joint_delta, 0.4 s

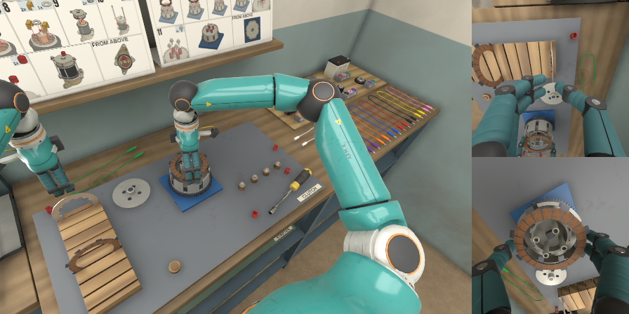R joints 143 51 -105 81 -61 81 73, 578 -103 118, 0 -1 -100, -93 36 0, 105, tips 0 -63 146, 12 60 147, -12 59 147. L joints 133 57 -84 62 -73 98 30, 638 198 179, 2 -4 -100, 100 -9 3, 13, tips 0 16 145, 12 -15 147, -12 -14 146. Torso joints 345. Base. Camera 130 133 692, 50 -47 -73, -60 -79 9

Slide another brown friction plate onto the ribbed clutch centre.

R499501500503499497501485t500503501i500499500m500496501 L474484482483486493538499t500500500i500501500m500500500
